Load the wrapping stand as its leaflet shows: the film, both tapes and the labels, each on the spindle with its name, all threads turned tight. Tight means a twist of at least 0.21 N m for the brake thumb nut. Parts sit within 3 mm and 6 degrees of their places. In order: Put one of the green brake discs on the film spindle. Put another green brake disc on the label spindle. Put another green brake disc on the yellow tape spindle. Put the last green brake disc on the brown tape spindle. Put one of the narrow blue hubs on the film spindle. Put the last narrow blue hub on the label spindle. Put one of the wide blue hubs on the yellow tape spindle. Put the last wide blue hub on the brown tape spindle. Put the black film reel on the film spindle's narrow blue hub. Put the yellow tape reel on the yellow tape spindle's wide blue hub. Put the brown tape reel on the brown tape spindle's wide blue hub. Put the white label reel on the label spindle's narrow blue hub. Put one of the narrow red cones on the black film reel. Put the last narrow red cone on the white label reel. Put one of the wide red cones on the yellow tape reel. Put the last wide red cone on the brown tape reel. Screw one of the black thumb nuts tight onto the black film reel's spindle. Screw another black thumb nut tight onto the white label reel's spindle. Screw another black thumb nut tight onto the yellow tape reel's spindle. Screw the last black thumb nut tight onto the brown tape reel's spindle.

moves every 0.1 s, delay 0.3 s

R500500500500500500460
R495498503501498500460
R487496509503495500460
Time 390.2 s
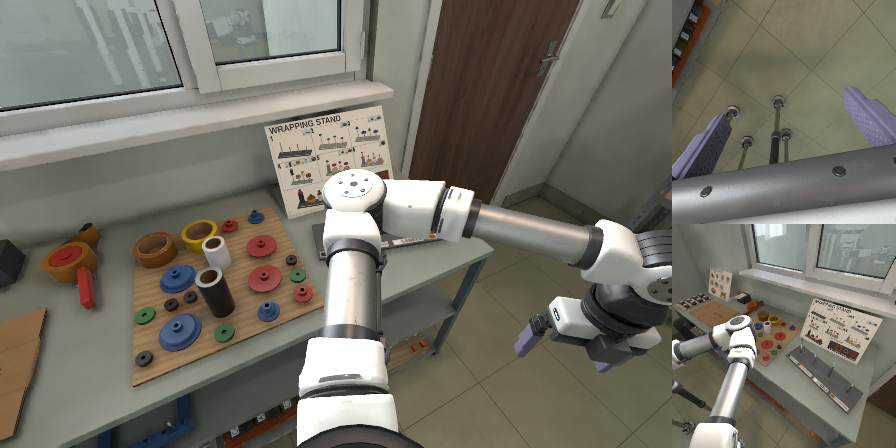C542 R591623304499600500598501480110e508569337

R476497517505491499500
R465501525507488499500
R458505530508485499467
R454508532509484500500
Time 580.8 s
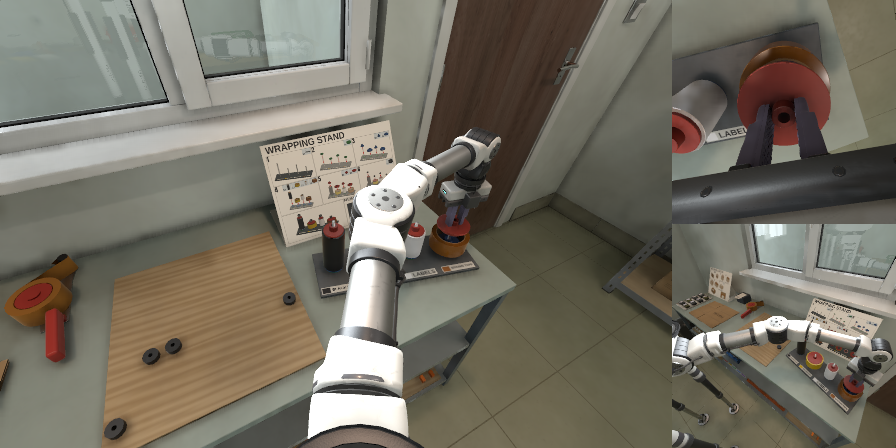C542 R580639402500600501598500521021e517576337

R499513501500500500518
R499508501
hold
R499501501
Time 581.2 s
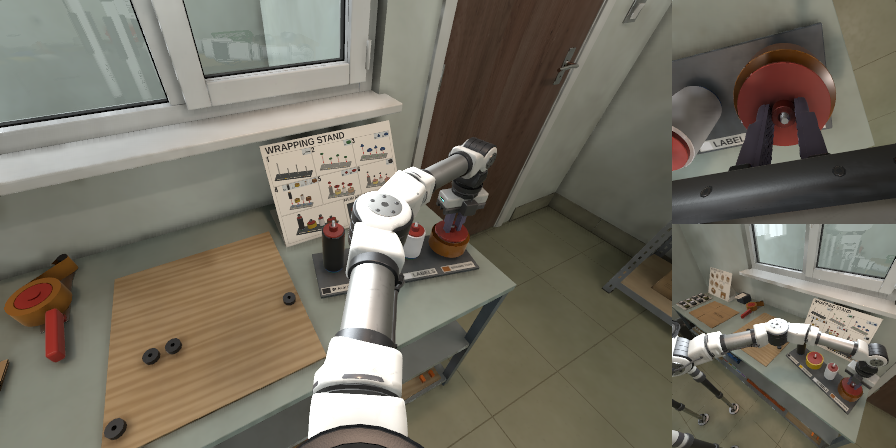C542 R580645402500600500598500521021e517579337

hold
hold
hold
hold
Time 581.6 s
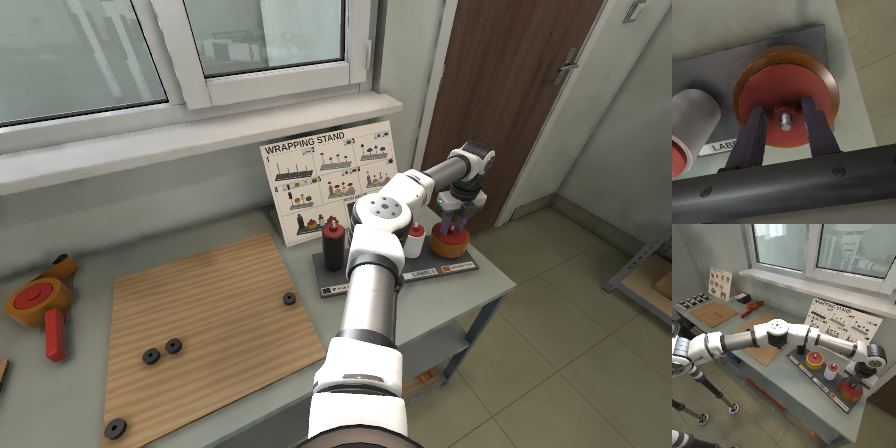C542 R580646402500600501598500521039e517580337

R501487500
R500475499500500500513
R497470496500499500500
R493477491500497500500
R485484482500493500500
R476487473500490500500
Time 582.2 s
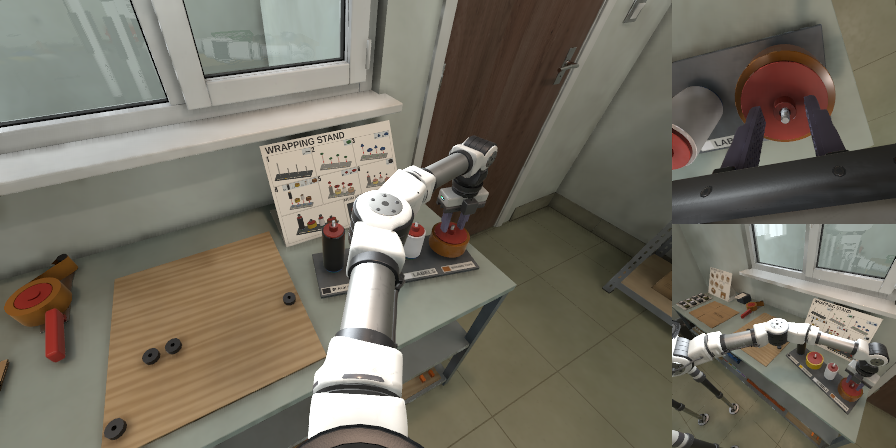C542 R580639402500600501598500521039e516576337

R466489466499487500500
R461491463499485500500
R457493463499484500500
R455495464499484500500
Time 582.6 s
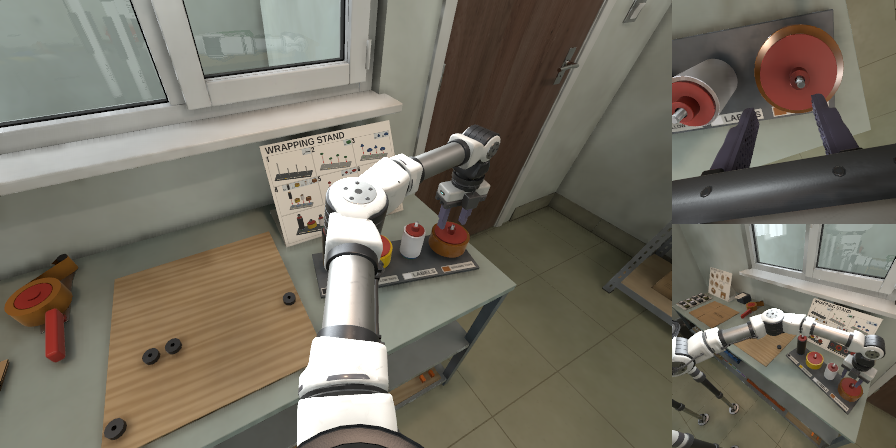C542 R573633394500600501595499531052e499571337

R453497467499484500500
R451500469499484500500
R450502472499484501500
R449504474499485501500
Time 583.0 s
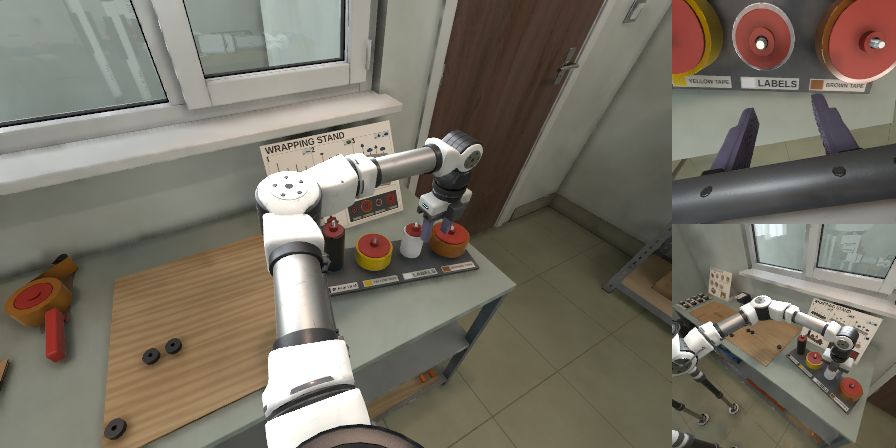C542 R556630379500600501586499551052e475567332

R448505476499485500500
R447507478499484500500
R446507480499484500500
R446509482499484500500
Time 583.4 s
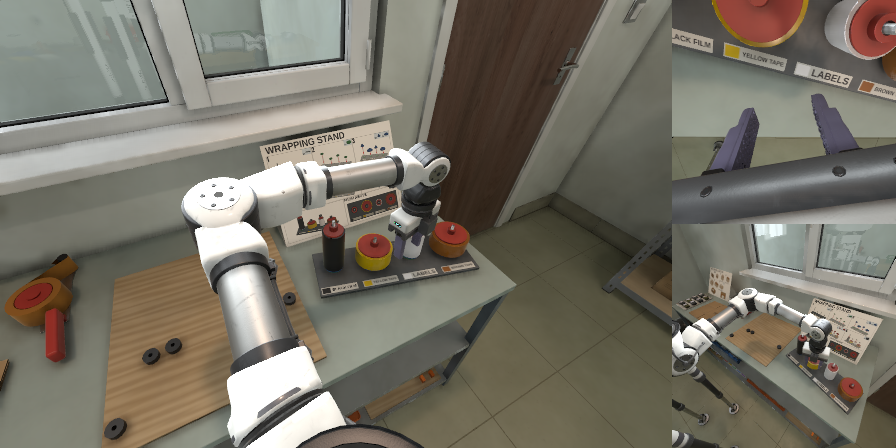C542 R536631368500600501573499568052e455566322

R445509484499484500500
R445510486499485500500e465505462
R445510489500485500500e468506461
R445511490500485500500e471505460
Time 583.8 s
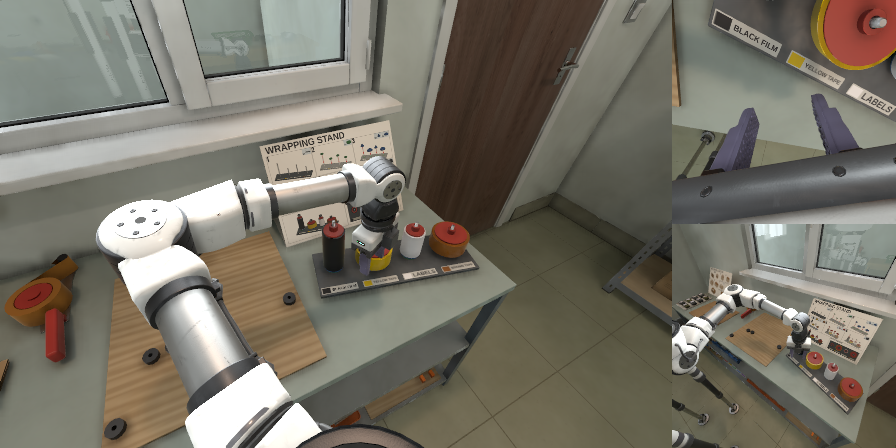C542 R515634360500600501556499583052e438566308

R444511493500484501500e475504462
R444512494499484500500
R444512497500484500500
R444512498500485500500
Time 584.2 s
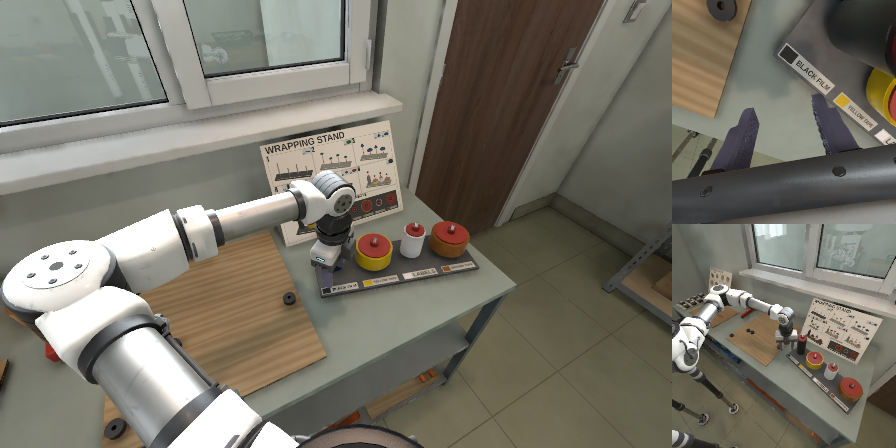C542 R493638355500600501538499593052e426568292

R444511501500485501500
R444512503500485500500
R444511506500484500500
R445511507500484500500
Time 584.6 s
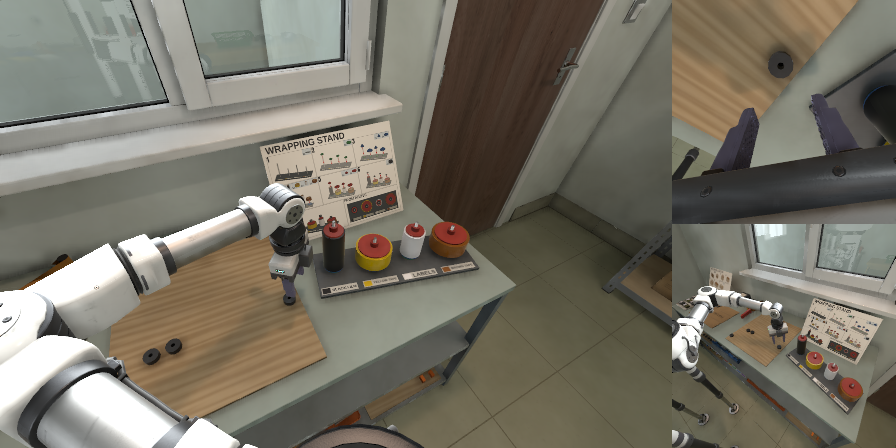C542 R471643354500600501517499599052e420570279

R445510510500485500500
R446510513500485500500
R447509516500485501500
R450508517500485501500
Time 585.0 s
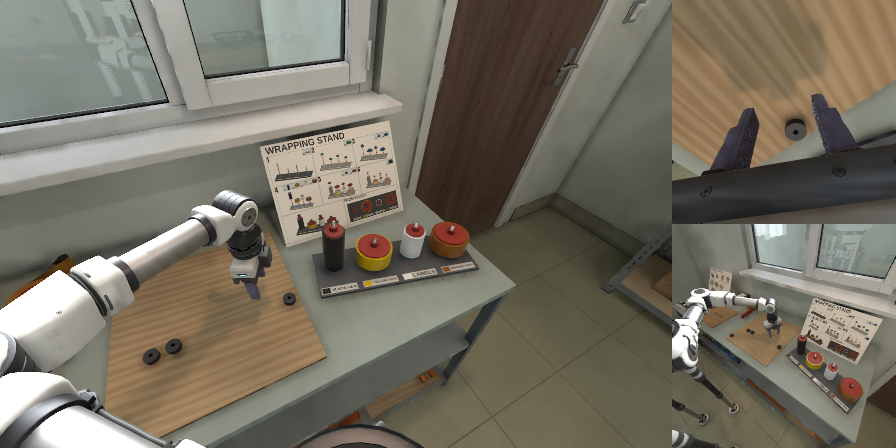C542 R449648356500600500495500600052e417573272

R459506516500488500500
R470503514501491500500
R484501509501495501500
R494500504
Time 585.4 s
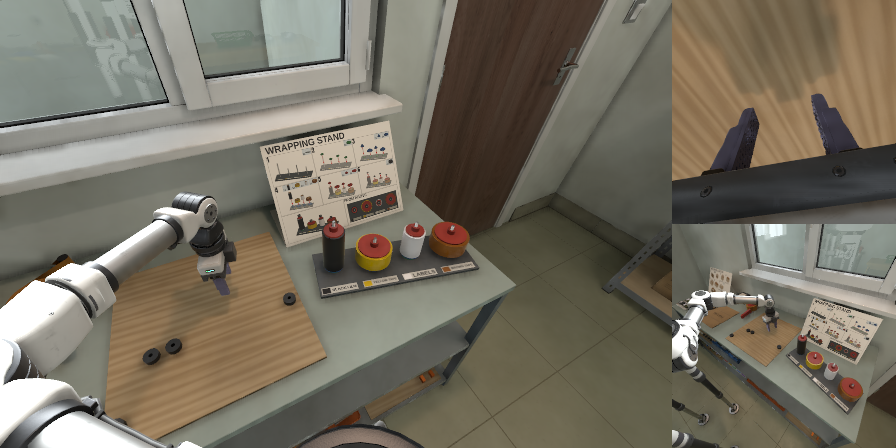C542 R428651362500600500475500597052e418576274

hold
R500500500500500500500
hold
hold
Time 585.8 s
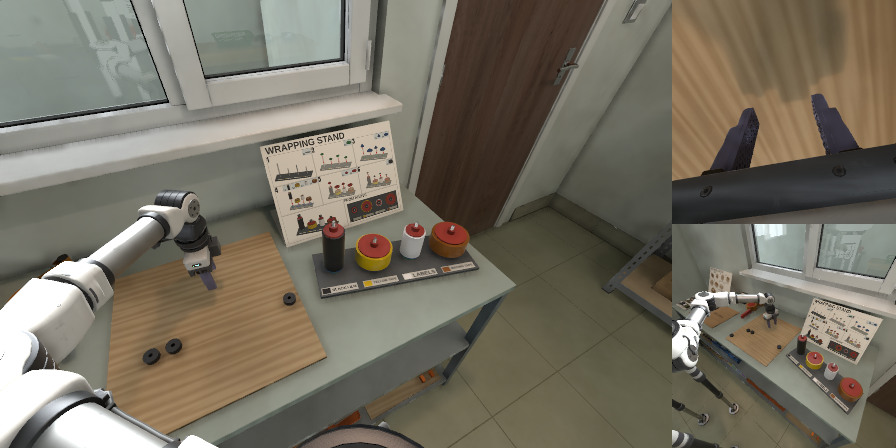C542 R422652365500600501469499595052e418576276

B499498500
B499494500
B500487500
B500479500
B500472500
B500466500
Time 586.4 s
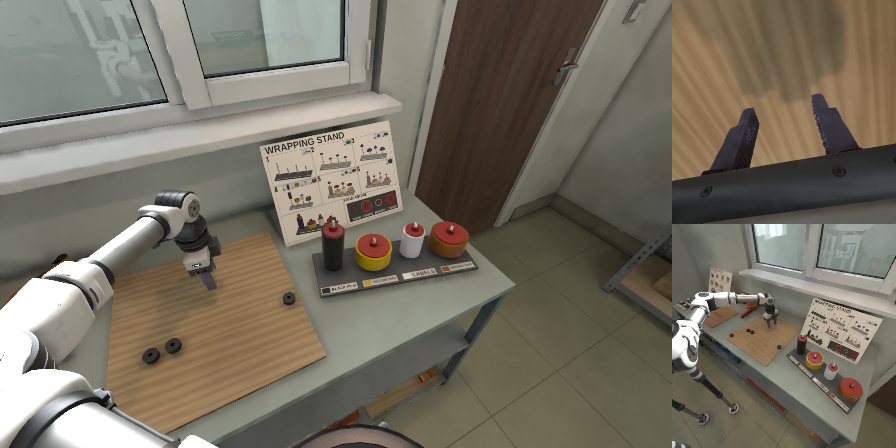C542 R422652365500600500469500595052e419576276

B500462500
R500500500 B500459499
B500457499
B500456499
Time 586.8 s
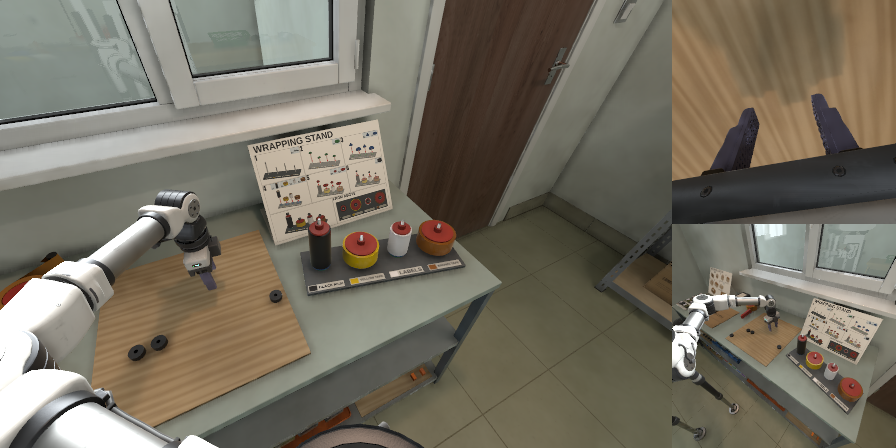C542 R422652365500600500469500595052e420576275

B500457500
B500460500
B500464500
B500468500
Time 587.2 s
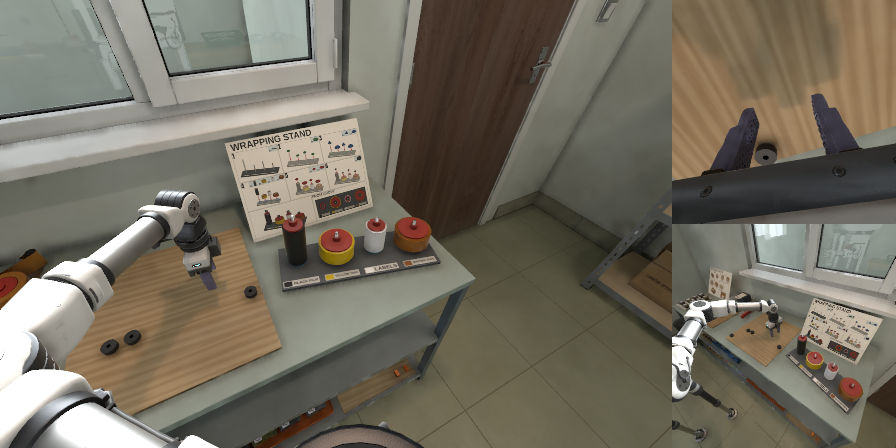C542 R422652365500600500469500595052e420576275

B500474500
B500480500
B500488500
hold
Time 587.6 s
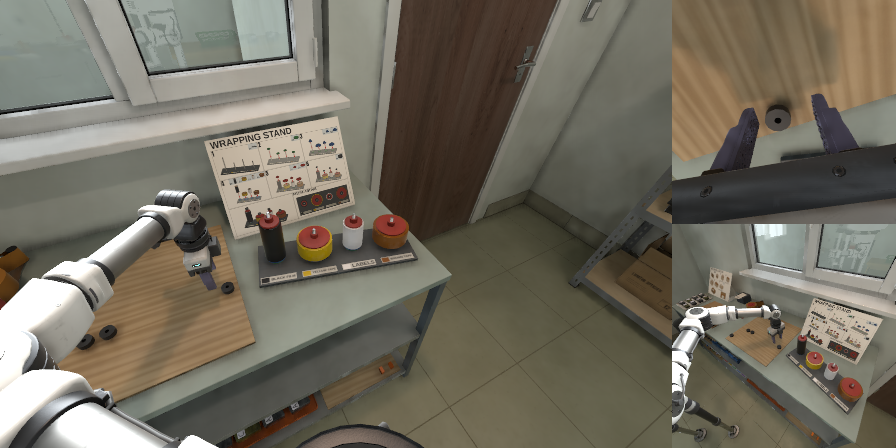C542 R422652365500600500469499595052e419576276

hold
R500502500
R501509501
R502516502
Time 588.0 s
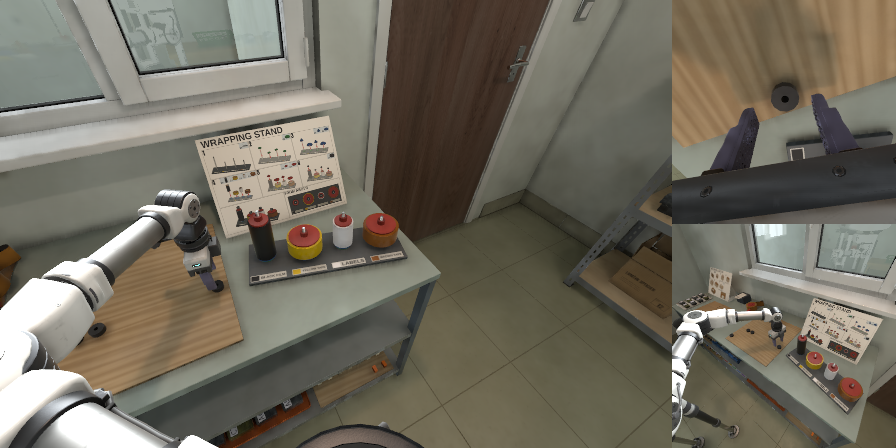C542 R422652365500600500469499595052e418576276

R502520502
R501520501
R500518500
R500515500
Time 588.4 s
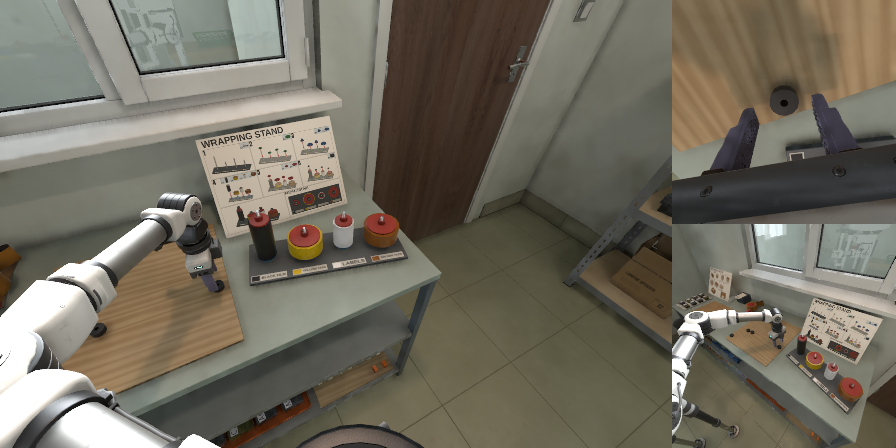C542 R422656365500600500469500595052e419579277

R500509500
hold
R500500500
R500500500500500500494
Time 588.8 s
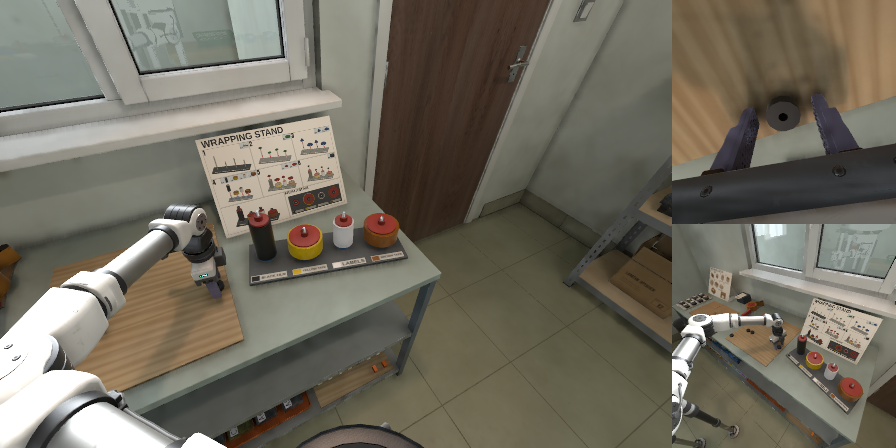C542 R422663365500600500469500595052e419582277

hold
hold
R500500500500500500494
hold
R500500500500500500494
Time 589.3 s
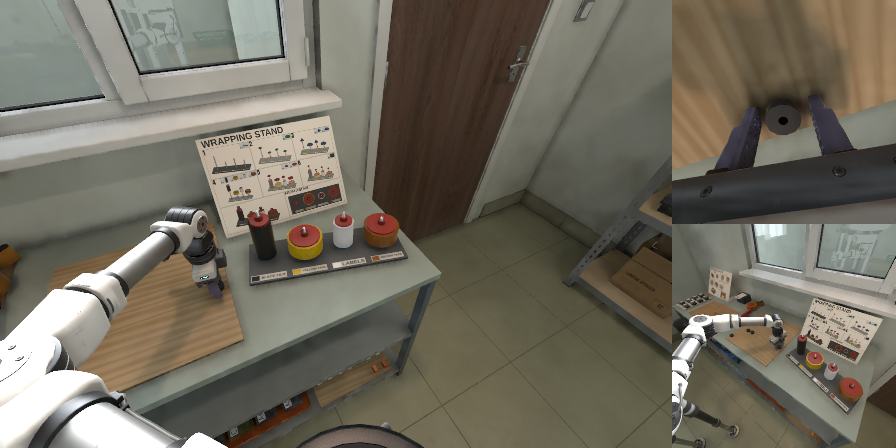C542 R422663365500600500469500595046e419582277

hold
R500500500500500500494
hold
R500500500500500500494
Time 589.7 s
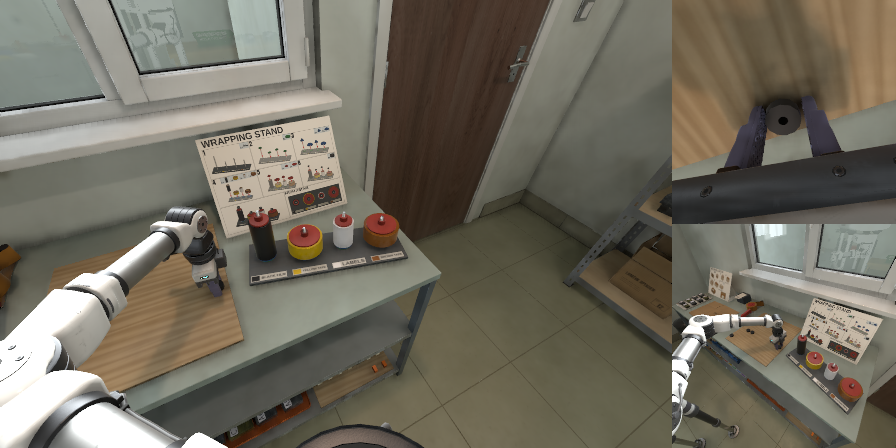C542 R422663365500600500469500595035e419582277

hold
R500500500500500500494
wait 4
R501500501
hold
hold
hold
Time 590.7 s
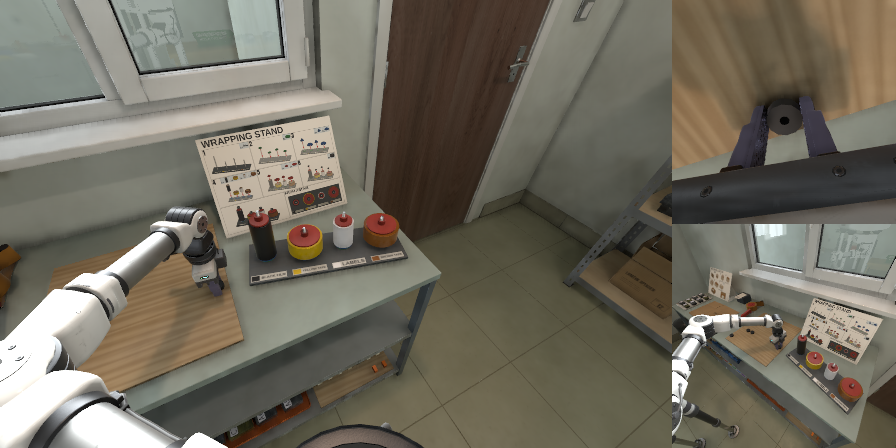C542 R422663365500600500469500595031e419582278

R500489500500499500500
R501479501500497500500
R503476503500492500500
R506481505499486499500
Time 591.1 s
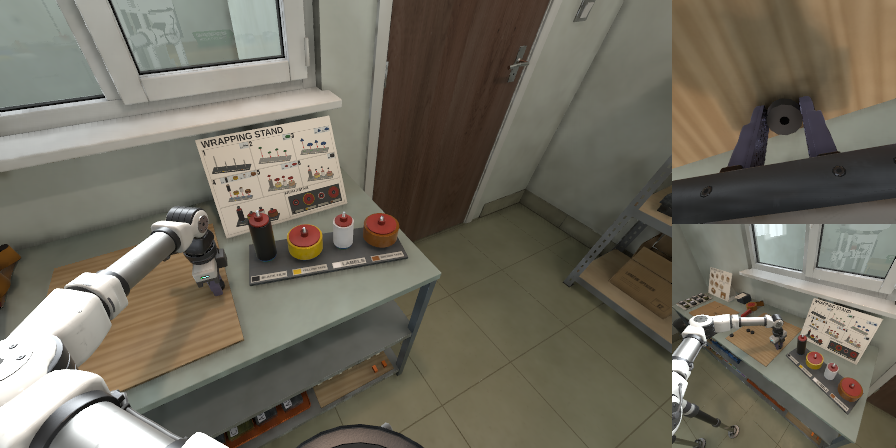C542 R423662366500600500468500595031e419582278

R507482507499482499500
R507482507500481500500
R507482507500480500500
R508482507500480500500
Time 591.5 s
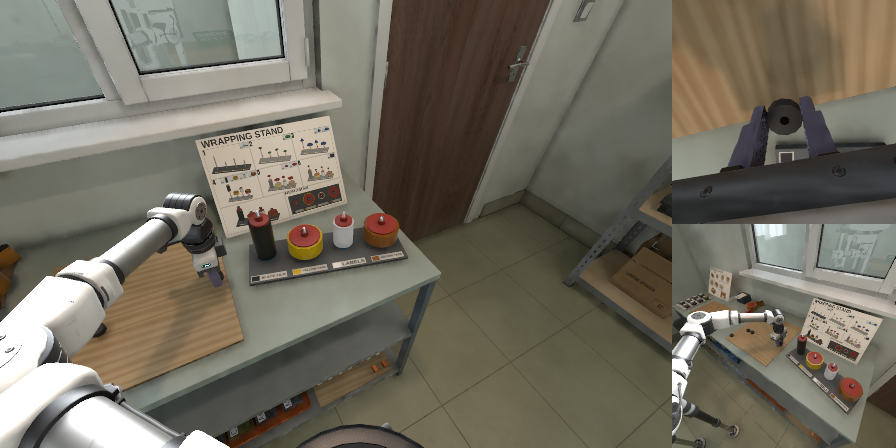C542 R425653367500600500453500588031e419577279

R508482507500480499500
R507482507500481500500
R507481507500481500500
R508482508500480500500
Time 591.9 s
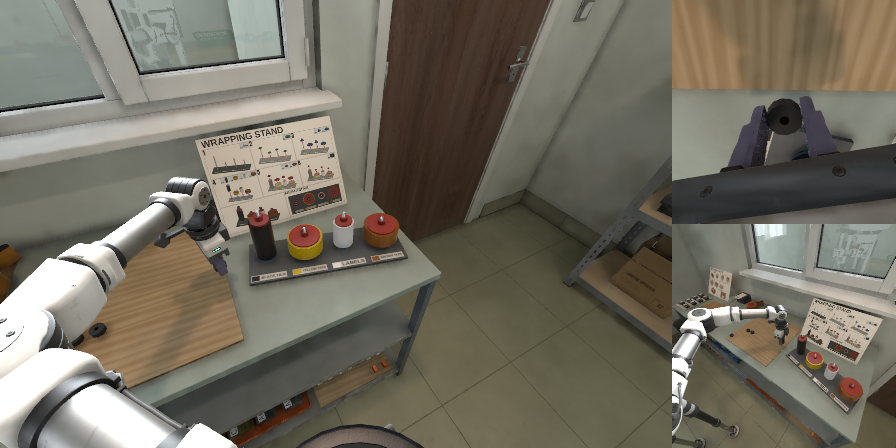C542 R427646370500600500431500572031e420573281

R508482508500480499500
R508482508500480499500
R508482507500481500500
R508482507499481500500
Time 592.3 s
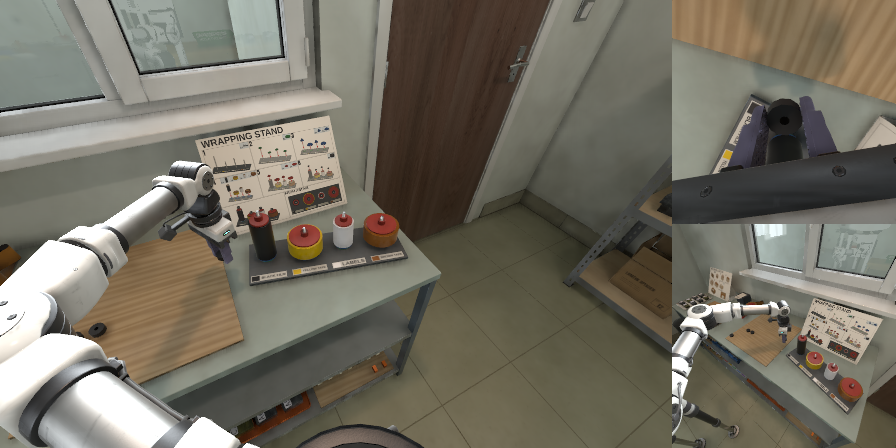C542 R430639373500600500413500550031e422569284

R508482508499481500500
R508483508500480499500
R507483508500480500500
R508482508500480500500
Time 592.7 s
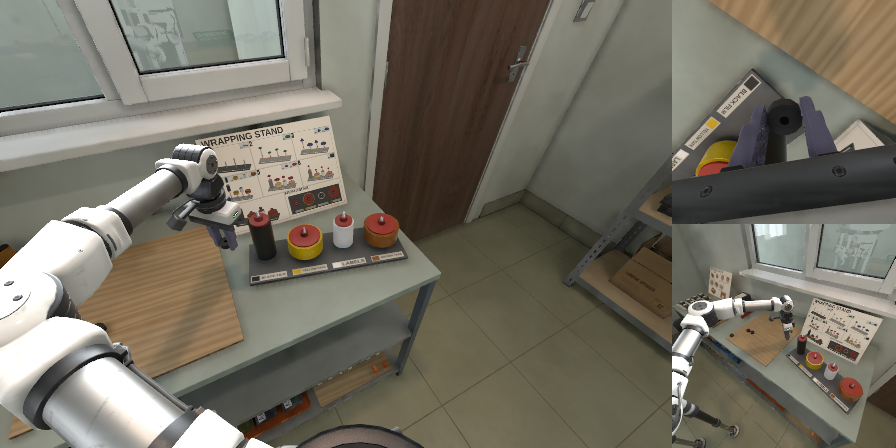C542 R433632376500600500403500525031e424565287

R509483508500481500500
R509483508500480500500
R509483509500480499500
R509483509500481500500
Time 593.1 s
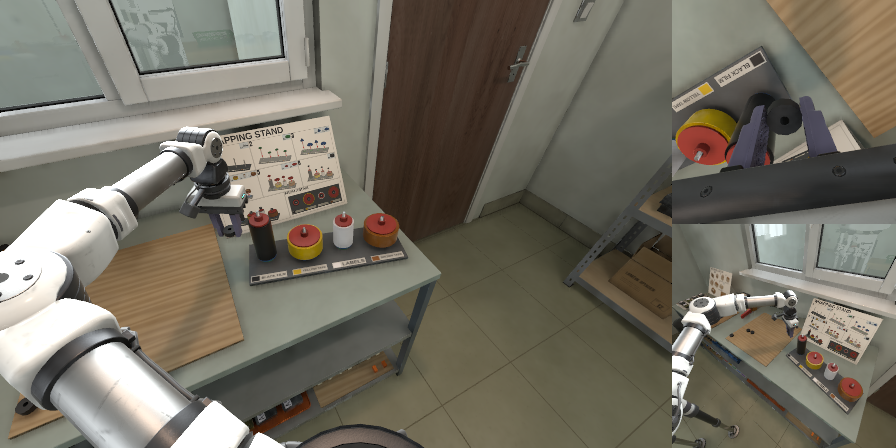C542 R436625380500600500400500497031e426560290

R509484509500481500500
R510484509500480500500
R510485510500480499500
R510485510500481500500
